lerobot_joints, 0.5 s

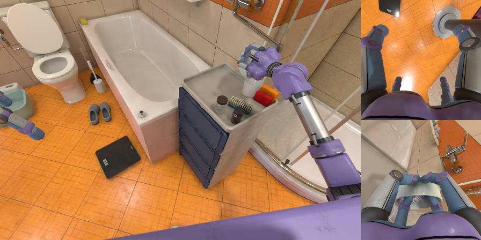R joints 12 37 103 48 -42 90, 770 -420 1096, 96 12 -24, 17 -96 23, 7, tips 0 -15 174, 11 -1 173, -2 12 173, -12 0 172. L joints 24 117 134 -90 109 -87, 329 363 1238, 0 0 -100, 0 -100 0, 195, tips 0 110 179, 110 0 179, 0 -110 179, -110 0 179. Camera 95 -11 1523, 62 -9 -78, -14 -99 0
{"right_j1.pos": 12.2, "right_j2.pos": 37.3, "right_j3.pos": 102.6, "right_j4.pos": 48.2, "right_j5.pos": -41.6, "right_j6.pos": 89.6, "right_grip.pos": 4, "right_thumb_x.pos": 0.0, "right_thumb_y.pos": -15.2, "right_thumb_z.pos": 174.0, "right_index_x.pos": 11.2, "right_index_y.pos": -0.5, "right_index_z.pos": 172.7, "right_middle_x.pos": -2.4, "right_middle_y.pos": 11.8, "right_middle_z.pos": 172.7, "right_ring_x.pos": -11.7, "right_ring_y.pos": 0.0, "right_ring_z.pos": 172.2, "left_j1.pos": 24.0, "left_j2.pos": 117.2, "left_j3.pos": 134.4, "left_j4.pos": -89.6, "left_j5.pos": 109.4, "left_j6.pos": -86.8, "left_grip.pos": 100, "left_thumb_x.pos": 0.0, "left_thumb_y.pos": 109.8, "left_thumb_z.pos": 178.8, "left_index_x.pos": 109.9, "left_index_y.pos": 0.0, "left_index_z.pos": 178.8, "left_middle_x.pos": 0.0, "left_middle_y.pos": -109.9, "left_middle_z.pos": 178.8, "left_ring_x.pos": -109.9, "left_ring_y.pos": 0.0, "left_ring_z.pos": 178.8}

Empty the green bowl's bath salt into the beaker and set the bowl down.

{"right_j1.pos": 10.7, "right_j2.pos": 38.1, "right_j3.pos": 103.1, "right_j4.pos": 46.8, "right_j5.pos": -37.7, "right_j6.pos": 89.3, "right_grip.pos": 0, "right_thumb_x.pos": -3.0, "right_thumb_y.pos": 3.8, "right_thumb_z.pos": 162.0, "right_index_x.pos": -14.8, "right_index_y.pos": 6.3, "right_index_z.pos": 151.6, "right_middle_x.pos": 11.7, "right_middle_y.pos": -18.2, "right_middle_z.pos": 147.7, "right_ring_x.pos": 18.3, "right_ring_y.pos": -3.9, "right_ring_z.pos": 147.2, "left_j1.pos": 24.2, "left_j2.pos": 116.9, "left_j3.pos": 134.4, "left_j4.pos": -89.8, "left_j5.pos": 109.7, "left_j6.pos": -86.8, "left_grip.pos": 100, "left_thumb_x.pos": 0.0, "left_thumb_y.pos": 109.8, "left_thumb_z.pos": 178.8, "left_index_x.pos": 109.9, "left_index_y.pos": 0.0, "left_index_z.pos": 178.8, "left_middle_x.pos": 0.0, "left_middle_y.pos": -109.9, "left_middle_z.pos": 178.8, "left_ring_x.pos": -109.9, "left_ring_y.pos": 0.0, "left_ring_z.pos": 178.8}
